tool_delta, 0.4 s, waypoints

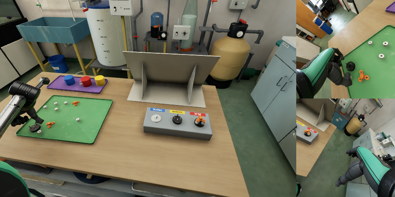R 413 274 163, 0 100 -1, 29 1 96, 96, tips 15 -12 123, 21 106 124, 4 106 125, -13 107 122, -28 104 102. L -511 484 394, -1 100 -1, 99 1 -14, 31, tips 16 -15 108, 16 -79 109, 6 -44 75, -10 -40 66, -22 -39 59. Base. Head 17 39. Camera 531, -1 67 75, 100 1 0

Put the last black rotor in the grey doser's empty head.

R500500500t500500500 L499492509500500498501t500500500m500500499r500500500l500500500 B500500500
